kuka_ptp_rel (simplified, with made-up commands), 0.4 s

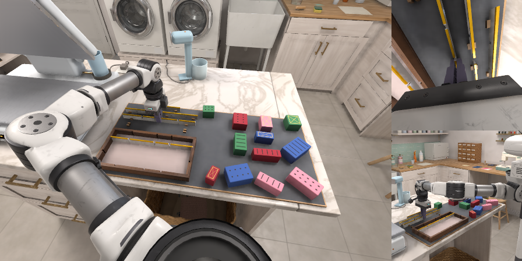R joints -67 98 101 85 81 80 73, 763 245 907, 0 0 -100, 100 -1 0, 3. Torso joints 662. Base. Head 9 49. Camera 247 12 1451, 65 10 -75, 15 -99 0

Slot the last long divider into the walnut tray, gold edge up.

PTP_REL {A1 -0.67, A2 2.16, A3 -1.95, A4 0.53, A5 -1.81, A6 1.75, A7 -0.54}
GRIP(0.1)
